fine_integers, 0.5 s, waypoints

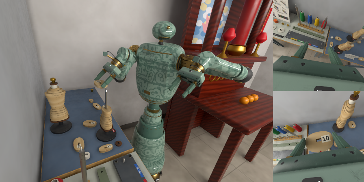R 581 -41 1192, 69 -21 -70, -28 -96 1, 89. L 452 352 1237, 73 -21 -65, -26 -96 1, 67. Base. Camera 1025 550 1485, -73 -55 -42, -63 77 8
58102,-4122,119215,27568,-3873,11659,8912,45153,35184,123746,27237,-3602,12585,6694,0,0,0

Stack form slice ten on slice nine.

58122,-4158,119212,27569,-3877,11653,8524,45170,35146,123751,27239,-3605,12585,6693,-2611,4557,-692
